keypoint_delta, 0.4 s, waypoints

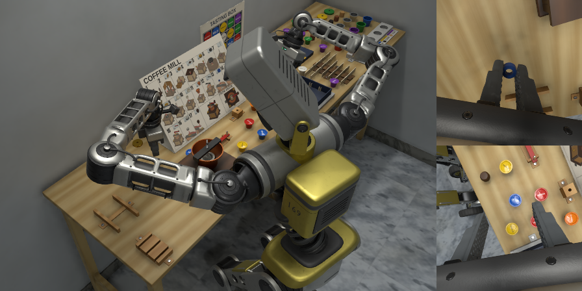R 199 876 1228, -36 89 -27, -59 0 81, 57. L -207 993 995, 0 100 0, 35 1 -94, 17. Base. Camera 1140, 0 70 71, 100 0 0

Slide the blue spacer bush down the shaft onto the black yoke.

R500499500 L643421482500500502503500494 B500500500
